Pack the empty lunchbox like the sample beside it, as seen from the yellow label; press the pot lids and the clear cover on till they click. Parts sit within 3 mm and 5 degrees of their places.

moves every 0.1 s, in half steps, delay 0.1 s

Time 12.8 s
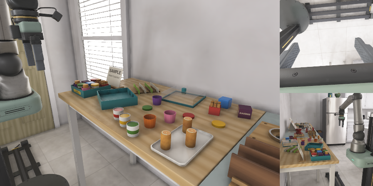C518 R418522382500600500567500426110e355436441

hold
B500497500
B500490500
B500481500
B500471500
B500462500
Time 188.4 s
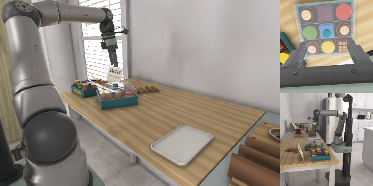C518 R467534467513599504534499406079e409485390

done
